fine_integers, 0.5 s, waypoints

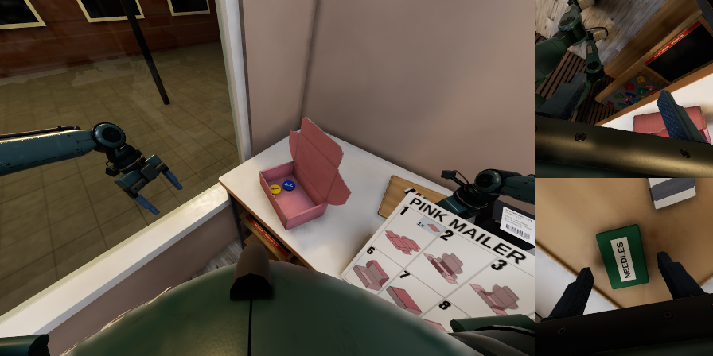R 392 -586 41, 12 4 -99, 27 -96 0, 78. L 451 276 145, -20 -38 -90, 91 -42 -2, 88. Base. Head -4 47. Camera 109 -5 576, 68 -4 -73, -6 -100 0
39162,-58595,4059,-30848,-4246,-1994,7840,45087,27553,14491,24094,15508,-5633,8763,0,0,0,-632,8174

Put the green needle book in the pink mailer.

39336,-58538,1785,-30869,-4241,-2035,7840,45087,27552,14502,24090,15505,-5632,8763,-16,-1,2,-627,8174
